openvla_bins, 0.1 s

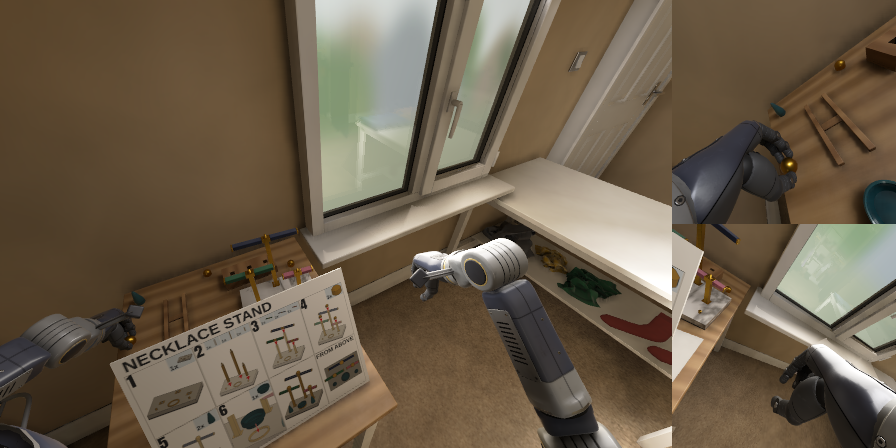R 200 155 609, 0 78 63, -23 -61 75, 11, tips 15 29 124, 15 65 125, 6 43 74, -10 40 66, -22 39 60. L -526 291 649, 0 77 64, 54 54 -65, 18, tips 15 -29 124, 24 -63 125, 6 -63 125, -10 -40 58, -22 -41 52. Base. Head 4 39. Camera 1436, 0 -77 -63

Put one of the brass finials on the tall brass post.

128 128 128 128 128 128 28 128 128 128 128 128 128 128 128 128 128 128 128 128 128 128 141 113 126 128 138 136 9 128 128 128 128 128 128 128 128 128 128 128 128 128 128 128 128 128 128 128 128
